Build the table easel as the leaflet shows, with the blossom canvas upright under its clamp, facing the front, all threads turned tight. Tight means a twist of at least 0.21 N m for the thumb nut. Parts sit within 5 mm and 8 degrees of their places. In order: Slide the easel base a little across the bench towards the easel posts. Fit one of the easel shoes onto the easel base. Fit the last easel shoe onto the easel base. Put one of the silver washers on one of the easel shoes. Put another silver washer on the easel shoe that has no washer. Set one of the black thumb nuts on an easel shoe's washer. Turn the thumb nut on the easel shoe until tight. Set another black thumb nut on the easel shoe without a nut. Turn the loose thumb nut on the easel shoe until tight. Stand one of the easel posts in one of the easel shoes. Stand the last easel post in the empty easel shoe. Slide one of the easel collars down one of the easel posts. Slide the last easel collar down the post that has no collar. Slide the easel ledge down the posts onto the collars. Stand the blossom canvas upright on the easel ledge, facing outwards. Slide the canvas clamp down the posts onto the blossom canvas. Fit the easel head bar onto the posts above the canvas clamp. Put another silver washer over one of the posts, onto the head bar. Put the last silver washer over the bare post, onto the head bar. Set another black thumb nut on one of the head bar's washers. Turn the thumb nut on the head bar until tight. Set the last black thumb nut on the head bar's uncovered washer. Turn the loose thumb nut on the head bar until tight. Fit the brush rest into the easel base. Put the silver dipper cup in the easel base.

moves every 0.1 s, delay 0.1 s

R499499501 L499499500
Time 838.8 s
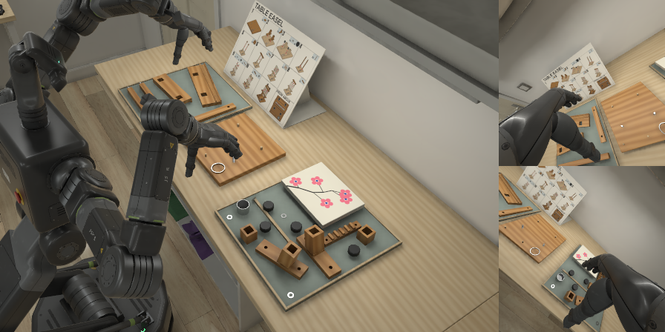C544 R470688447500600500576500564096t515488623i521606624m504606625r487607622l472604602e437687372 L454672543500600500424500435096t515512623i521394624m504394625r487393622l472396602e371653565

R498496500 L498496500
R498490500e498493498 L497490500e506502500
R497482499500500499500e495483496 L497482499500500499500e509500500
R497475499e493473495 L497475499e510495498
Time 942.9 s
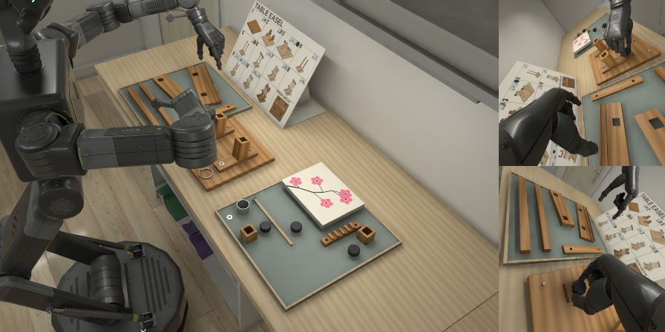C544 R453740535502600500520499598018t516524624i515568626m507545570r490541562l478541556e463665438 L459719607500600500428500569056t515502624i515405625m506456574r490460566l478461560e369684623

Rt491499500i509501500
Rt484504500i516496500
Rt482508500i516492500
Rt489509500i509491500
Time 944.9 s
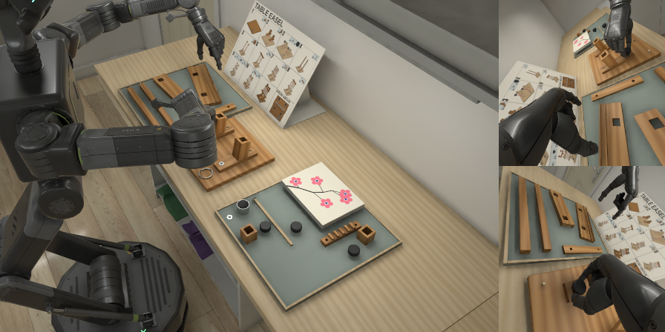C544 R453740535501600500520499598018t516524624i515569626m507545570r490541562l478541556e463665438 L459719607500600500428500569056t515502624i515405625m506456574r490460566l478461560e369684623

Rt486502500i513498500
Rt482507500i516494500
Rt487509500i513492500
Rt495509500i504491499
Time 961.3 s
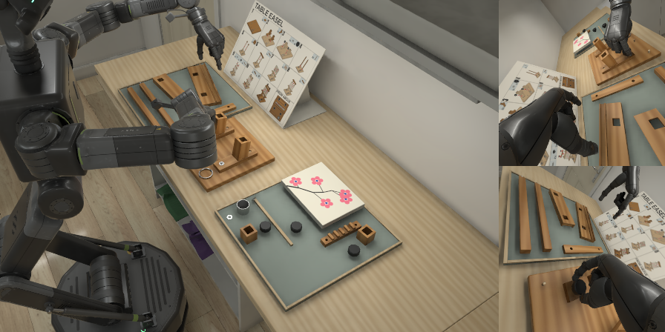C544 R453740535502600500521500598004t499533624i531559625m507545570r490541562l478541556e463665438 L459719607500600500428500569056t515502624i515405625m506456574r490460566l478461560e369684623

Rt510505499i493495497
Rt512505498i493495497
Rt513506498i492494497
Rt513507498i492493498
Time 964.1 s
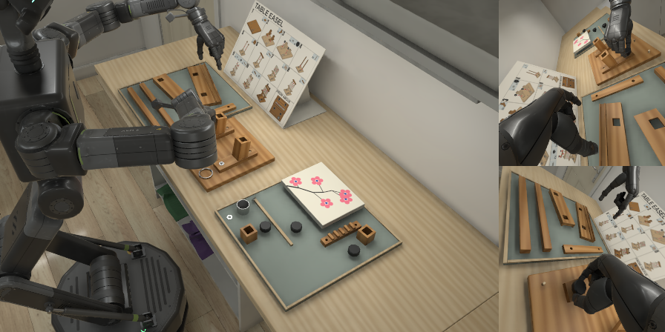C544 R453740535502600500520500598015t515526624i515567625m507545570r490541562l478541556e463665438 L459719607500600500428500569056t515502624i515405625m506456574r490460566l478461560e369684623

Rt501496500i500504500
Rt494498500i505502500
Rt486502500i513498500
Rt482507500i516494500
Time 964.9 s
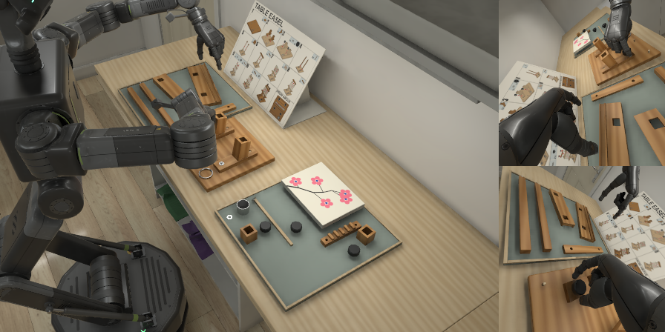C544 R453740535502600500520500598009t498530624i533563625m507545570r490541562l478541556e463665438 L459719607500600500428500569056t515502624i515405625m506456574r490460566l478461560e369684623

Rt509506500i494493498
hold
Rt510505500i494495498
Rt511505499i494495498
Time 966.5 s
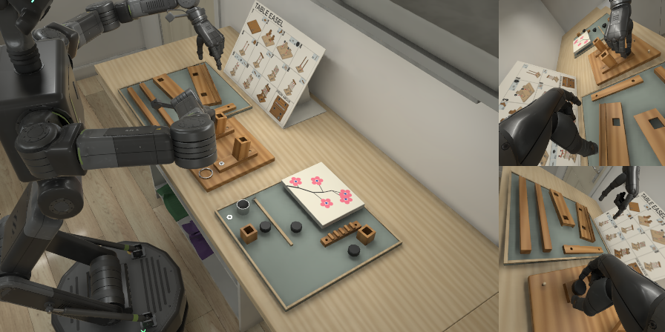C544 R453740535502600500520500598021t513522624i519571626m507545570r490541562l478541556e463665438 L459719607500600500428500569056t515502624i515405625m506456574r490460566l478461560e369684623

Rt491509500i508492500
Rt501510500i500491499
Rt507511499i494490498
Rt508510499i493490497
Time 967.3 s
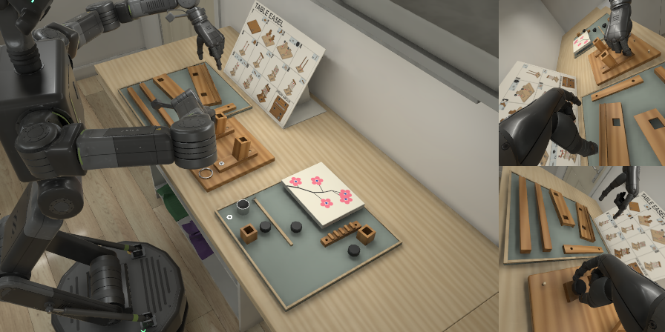C544 R453740535501600500520500598006t501532625i530560625m507545570r490541562l478541556e463665438 L459719607500600500428500569056t515502624i515405625m506456574r490460566l478461560e369684623

Rt512506498i492494497
Rt512507497i492493497
Rt512509497i493492497
Rt510510497i495491497
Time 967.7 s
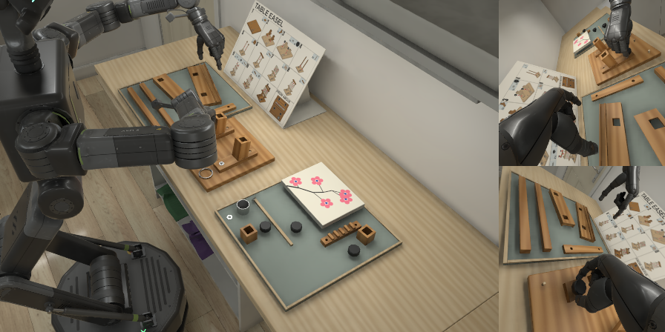C544 R453741535502600500520499598014t509526624i521565626m507545570r490541562l478541556e463665438 L459719607500600500428500569056t515502624i515405625m506456574r490460566l478461560e369684623

hold
Rt503499500i498502500
Rt502496500i499505500
Rt500496500i501504500
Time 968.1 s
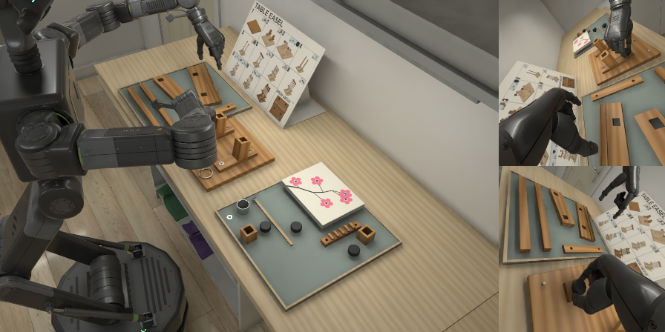C544 R453741535502600500520499598016t516525624i515567625m507545570r490541562l478541556e463665438 L459719607500600500428500569056t515502624i515405625m506456574r490460566l478461560e369684623

R499499499t493498500i507502500
Rt485503500i514497500
Rt482508500i516493500
Rt488509500i511491500
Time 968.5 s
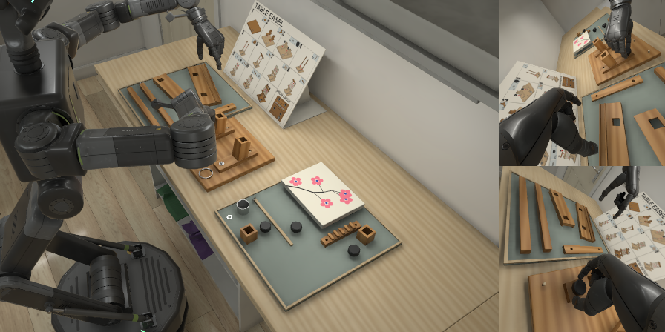C544 R453740535502600500520499598021t512522624i520571625m507545570r490541562l478541556e463665438 L459719607500600500428500569056t515502624i515405625m506456574r490460566l478461560e369684623

Rt497509499i503491499
Rt505510499i496490498
Rt508510499i493490498
Rt509506500i495493498
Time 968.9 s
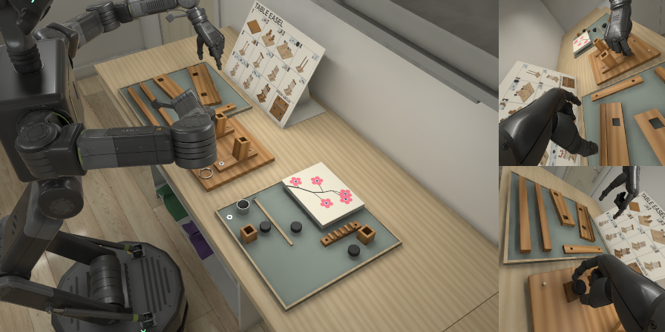C544 R453741535502600500521500598005t499532624i532559625m507545570r490541562l478541556e463665438 L459719607500600500428500569056t515502624i515405625m506456574r490460566l478461560e369684623

Rt509505500i495494498
Rt510505499i494495497
Rt511505499i493495498
Rt512506498i492495497
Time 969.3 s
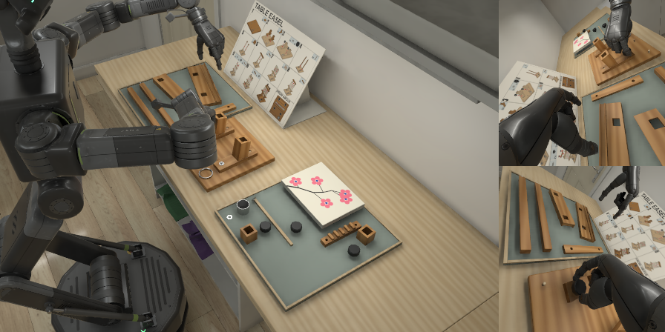C544 R453740535501600500520500598007t501531624i529561625m507545570r490541562l478541556e463665438 L459719607500600500428500569056t515502624i515405625m506456574r490460566l478461560e369684623

Rt513507498i493494497
Rt513508497i493493497
Rt511510498i494491498
Rt509511498
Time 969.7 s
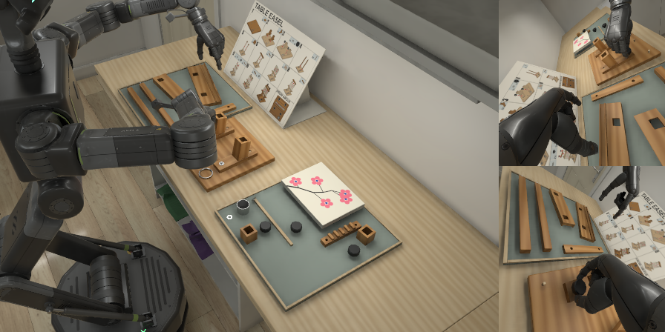C544 R453741535502600500520500598014t510526624i520566625m507545570r490541562l478541556e463665438 L459719607500600500428500569056t515502624i515405625m506456574r490460566l478461560e369684623

Rt504500500i497501500
Rt503497500i499504500
Rt502496499i499504499
Rt496497500i504503500
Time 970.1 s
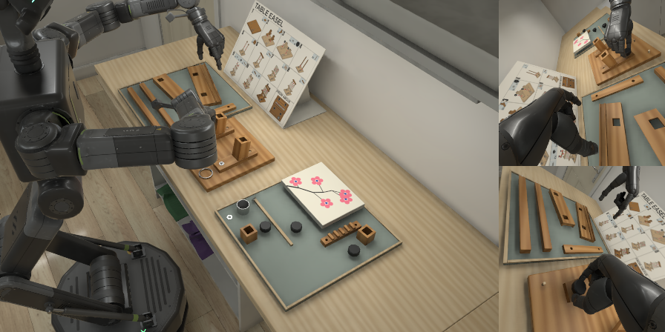C544 R453741535502600500520499598018t516524624i515568626m507545570r490541562l478541556e463665438 L459719607500600500428500569056t515502624i515405625m506456574r490460566l478461560e369684623

Rt488501500i512499500
Rt482506500i516494500
Rt484509500i514492500
Rt493509499i506492499
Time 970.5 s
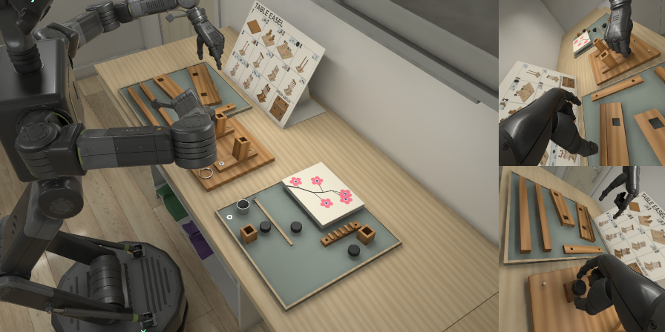C544 R453740535502600500520500598018t505524624i526569626m507545570r490541562l478541556e463665438 L459719607500600500428500569056t515502624i515405625m506456574r490460566l478461560e369684623

Rt503510500i499491499
Rt508511499i494489498
Rt509507500
Rt509506499i495494498
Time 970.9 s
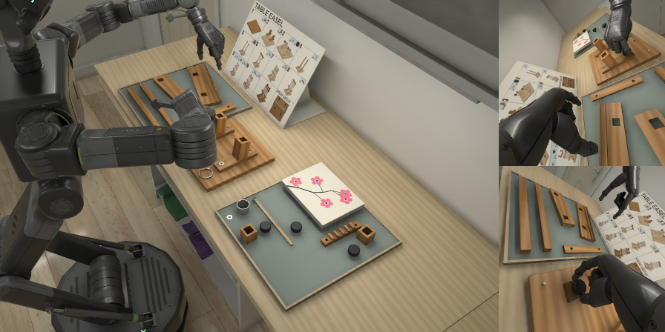C544 R453741535502600500521500598004t499533624i531559625m507545570r490541562l478541556e463665438 L459719607500600500428500569056t515502624i515405625m506456574r490460566l478461560e369684623

Rt509505499i494494497
Rt510505499i493495498
Rt512506498i493495497
Rt513507498i492494497
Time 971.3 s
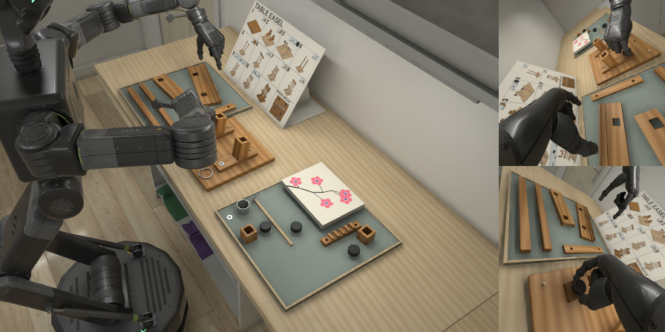C544 R453741535501600500520500598009t502530624i528562625m507545570r490541562l478541556e463665438 L459719607500600500428500569056t515502624i515405625m506456574r490460566l478461560e369684623

Rt513508498i492493497
Rt512509498i493492498
Rt510510497
Rt505500499i497500500
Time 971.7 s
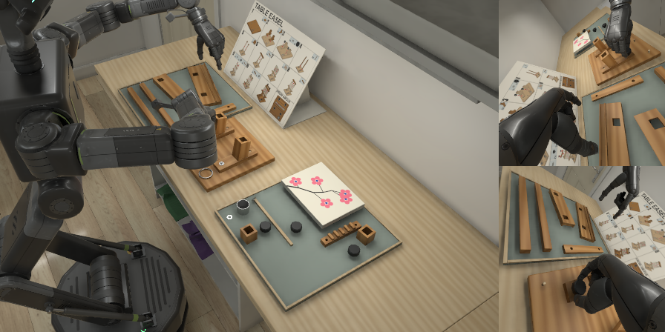C544 R453741535502600500520500598015t512526625i518566625m507545570r490541562l478541556e463665438 L459719607500600500428500569056t515502624i515405625m506456574r490460566l478461560e369684623

Rt503498500i498503500
Rt503496500i499504500
Rt499497500i502503500
Rt491499500i509501500
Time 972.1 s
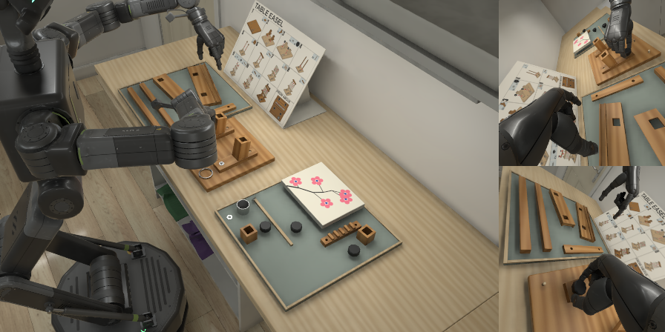C544 R453741535502600500520499598018t516524624i515569626m507545570r490541562l478541556e463665438 L459719607500600500428500569056t515502624i515405625m506456574r490460566l478461560e369684623

Rt484504500i515496500
Rt483508500i516492500
Rt489509499i509491499
Rt499510500i501491499
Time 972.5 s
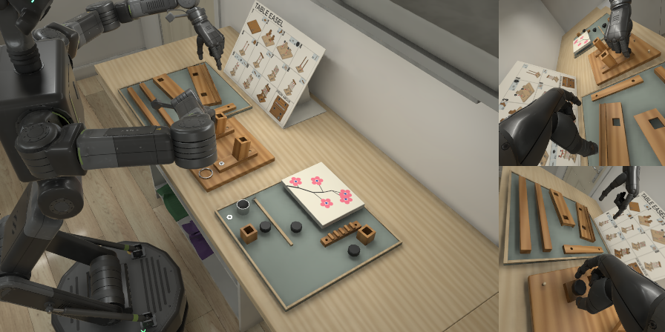C544 R453741535502600500520500598016t501525624i530567626m507545570r490541562l478541556e463665438 L459719607500600500428500569056t515502624i515405625m506456574r490460566l478461560e369684623

Rt506511499i495490498
Rt509510499i494490497
Rt509507500i495493498
Rt509506500i494494498
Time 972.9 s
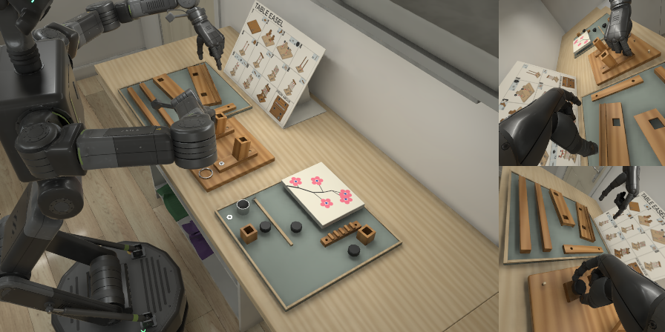C544 R453741535502600500521500598005t499532624i531559625m507545570r490541562l478541556e463665438 L459719607500600500428500569056t515502624i515405625m506456574r490460566l478461560e369684623

Rt510506499i493495498
Rt512506498i493495497
Rt513506498i493494497
Rt513508498i492493497
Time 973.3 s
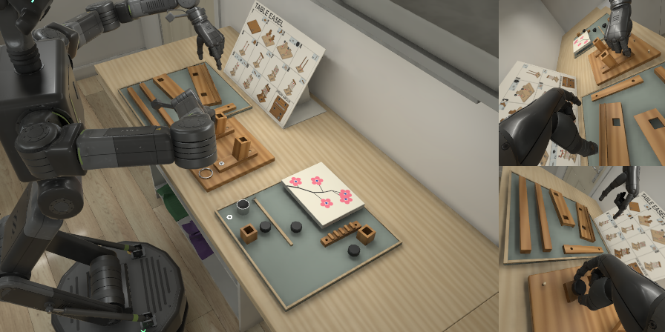C544 R453740535502600500520500598010t503529624i527563626m507545570r490541562l478541556e463665438 L459719607500600500428500569056t515502624i515405625m506456574r490460566l478461560e369684623

Rt512509497i492492497
Rt511510497i494491497
hold
Rt504499500i498502500
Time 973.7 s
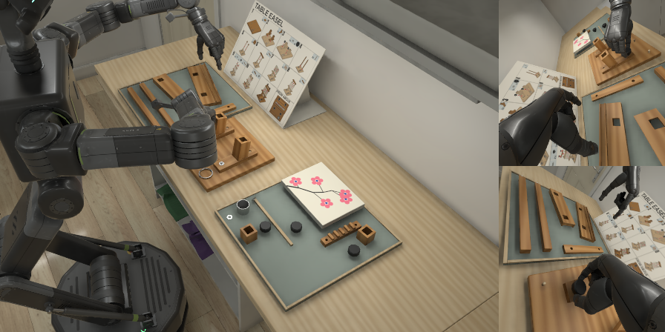C544 R453741535502600500520500598015t513525624i516566625m507545570r490541562l478541556e463665438 L459719607500600500428500569056t515502624i515405625m506456574r490460566l478461560e369684623

Rt502496500i499505500
Rt501496500
Rt494498500i506502500
Rt486502500i513498500
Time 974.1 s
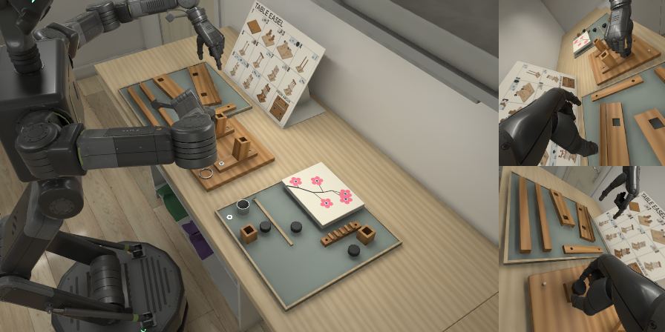C544 R453740535502600500520499598021t517522624i514570625m507545570r490541562l478541556e463665438 L459719607500600500428500569056t515502624i515405625m506456574r490460566l478461560e369684623

R500500499t482507500i517493500
Rt487509500i513491500
Rt495510499i504491499
Rt504510499i497491498
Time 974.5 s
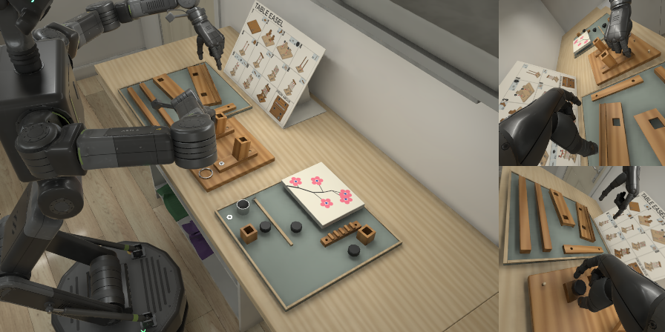C544 R453741535502600500520500598013t499527624i532565626m507545570r490541562l478541556e463665438 L459719607500600500428500569056t515502624i515405625m506456574r490460566l478461560e369684623

Rt508510499i494490498
Rt509506500i495493498
Rt509506500
Rt510505500i494495498
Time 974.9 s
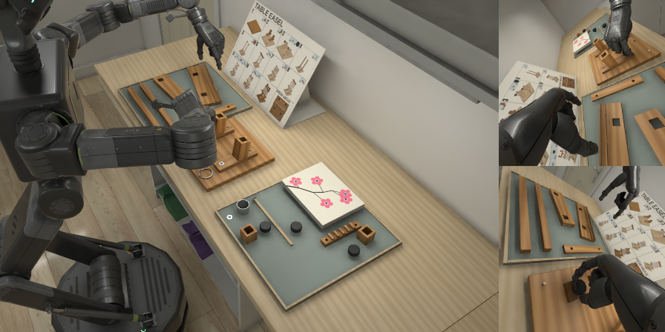C544 R453741535502600500520500598004t499533624i531559625m507545570r490541562l478541556e463665438 L459719607500600500428500569056t515502624i515405625m506456574r490460566l478461560e369684623

Rt511505499i493495498
Rt512505498i492495497
Rt513507498i492494497
Rt513508498i492493497
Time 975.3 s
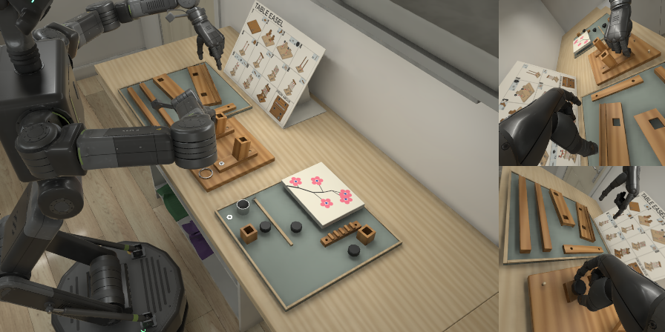C544 R453741535502600500520500598011t504528624i526563626m507545570r490541562l478541556e463665438 L459719607500600500428500569056t515502624i515405625m506456574r490460566l478461560e369684623

Rt512509498i493492498
Rt510511498
Rt505500500i497501500
Rt504497500i499503500
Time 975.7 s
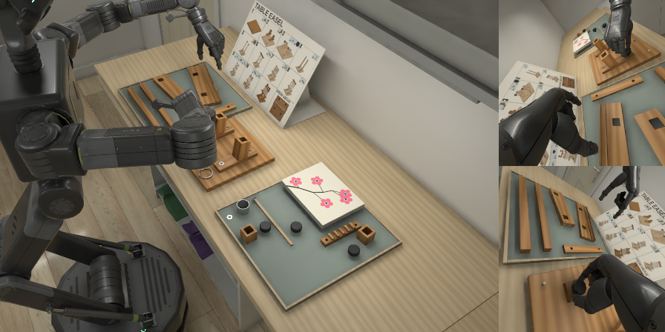C544 R453741535502600500520500598015t514526624i515567626m507545570r490541562l478541556e463665438 L459719607500600500428500569056t515502624i515405625m506456574r490460566l478461560e369684623

Rt503496500i499504500
Rt498497499i503503499
Rt489500499i510500499
Rt483505500i516495500
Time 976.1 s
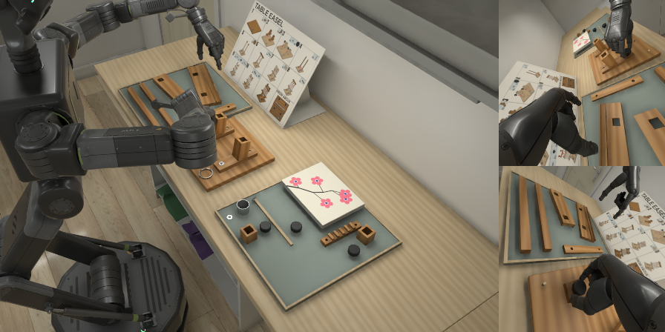C544 R453741535502600500520500598021t516522624i515570625m507545570r490541562l478541556e463665438 L459719607500600500428500569056t515502624i515405625m506456574r490460566l478461560e369684623

Rt483509500i515492500
Rt491509500i508492500
Rt501510499i500491499
Rt507511499i494490498
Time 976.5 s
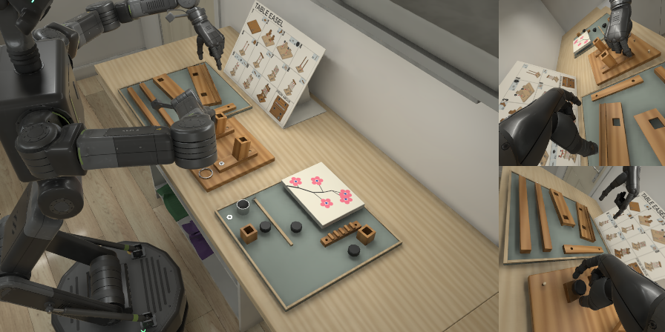C544 R453741535502600500520500598010t497529624i533563625m507545570r490541562l478541556e463665438 L459719607500600500428500569056t515502624i515405625m506456574r490460566l478461560e369684623

Rt509510499i494490498
Rt509506500i495493498
Ri495494498
Rt510506500i494494498
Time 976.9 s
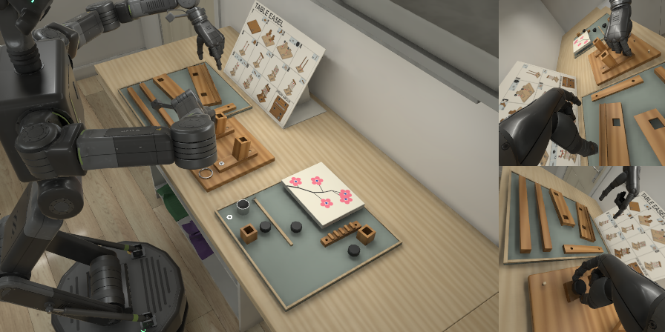C544 R453741535502600500520500598005t499532624i531559625m507545570r490541562l478541556e463665438 L459719607500600500428500569056t515502624i515405625m506456574r490460566l478461560e369684623

Rt510506499i494494497
Rt511507498i494494497
Rt511507498i494494497
Rt511508498i494493497
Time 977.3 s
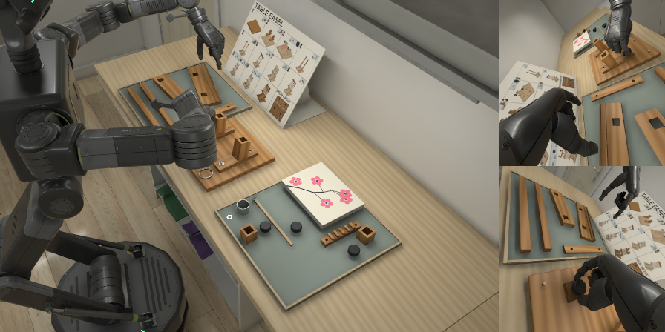C544 R453741535502600500520500598010t503529624i527563625m507545570r490541562l478541556e463665438 L459719607500600500428500569056t515502624i515405625m506456574r490460566l478461560e369684623

Rt510508498
Rt509509498i496492497
Rt502498500i499503500
Rt501496500i501505500
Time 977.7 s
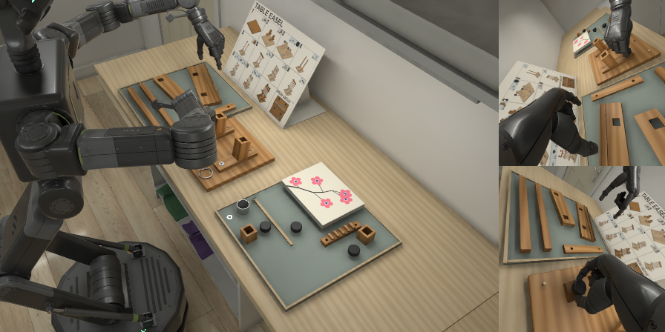C544 R453741535502600500520500598014t508526624i521565625m507545570r490541562l478541556e463666438 L459719607500600500428500569056t515502624i515405625m506456574r490460566l478461560e369684623

Rt500497500i503504500
Rt496500500i506501500
Rt491504500i509496500
Rt489507500i510494500
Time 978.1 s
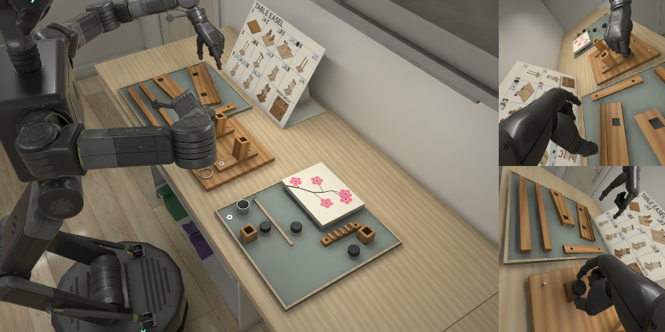C544 R453741535502600500520499598019t507523624i524570625m507545570r490541562l478541556e463665438 L459719607500600500428500569056t515502624i515405625m506456574r490460566l478461560e369684623

Rt493507500i506493500
Rt499508500i500493499
Rt506509500i495491499
Rt508510499i493490498
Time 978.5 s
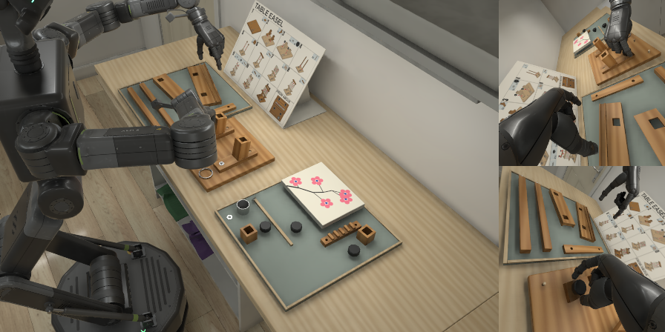C544 R453741535502600500521500598008t497531624i533562625m507545570r490541562l478541556e463665438 L459719607500600500428500569056t515502624i515405625m506456574r490460566l478461560e369684623

Rt509507500i495493499
Rt509506500
Ri496494498
hold
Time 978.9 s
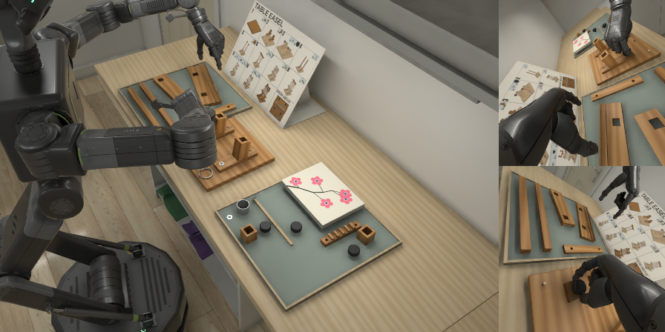C544 R453741535501600500520499598005t499532624i530560626m507545570r490541562l478541556e463665438 L459719607500600500428500569056t515502624i515405625m506456574r490460566l478461560e369684623

hold
Rt509506499i496494497
hold
Rt509506499
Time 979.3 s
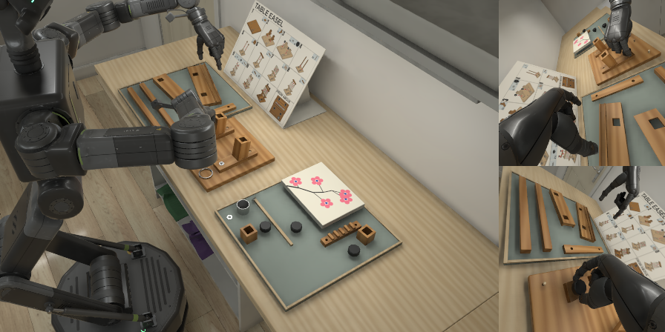C544 R453741535501600500520499598006t500531624i529560625m507545570r490541562l478541556e463665438 L459719607500600500428500569056t515502624i515405625m506456574r490460566l478461560e369684623

Ri496494498
Rt501500500i500502500
Rt499498500i503504500
Rt498497500
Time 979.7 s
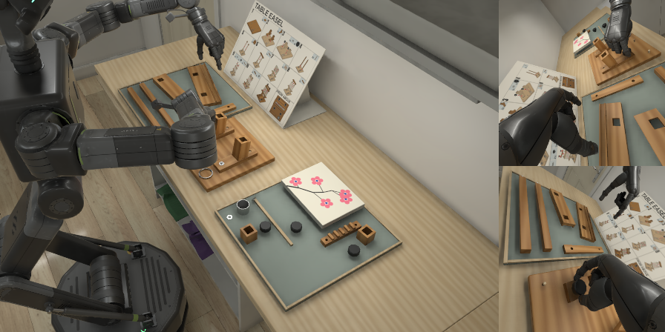C544 R453741535501600500520499598009t501530624i528562625m507545570r490541562l478541556e463666438 L459719607500600500428500569056t515502624i515405625m506456574r490460566l478461560e369684623

Rt498499500i503502500
Rt498501500i503499500
Rt497502500i503498500
Rt498502500
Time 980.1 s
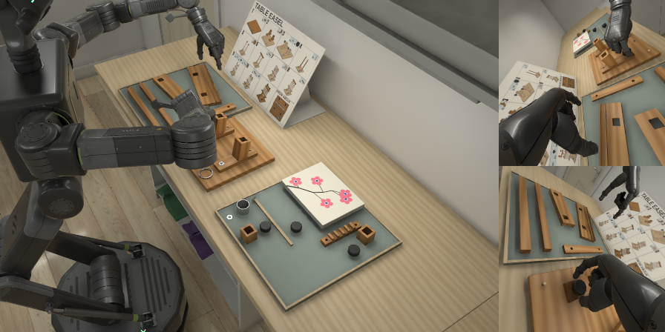C544 R453741535502600500520500598012t498528624i532565625m507545570r490541562l478541556e463665438 L459719607500600500428500569056t515502624i515405625m506456574r490460566l478461560e369684623

Rt501504500i499496500
Rt505507500i495493499
Rt508510500i493490498
Rt509507500
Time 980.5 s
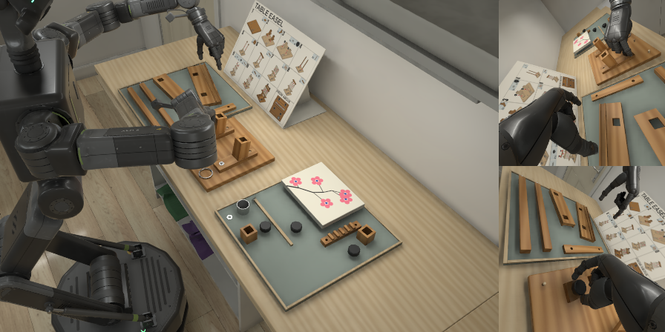C544 R453741535502600500520500598006t498532624i532560625m507545570r490541562l478541556e463665438 L459719607500600500428500569056t515502624i515405625m506456574r490460566l478461560e369684623

Rt509506500
Ri496494498
hold
hold
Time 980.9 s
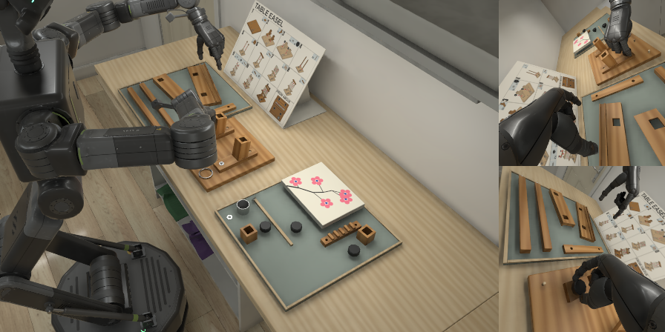C544 R453741535502600500520500598005t499532624i530559625m507545570r490541562l478541556e463665438 L459719607500600500428500569056t515502624i515405625m506456574r490460566l478461560e369684623

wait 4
Rt507508499i496492497
Rt504505500i499496499
Rt499499500i502502500
Rt498497500i504504500
Rt501495500i500506500
Rt507492500i494508500
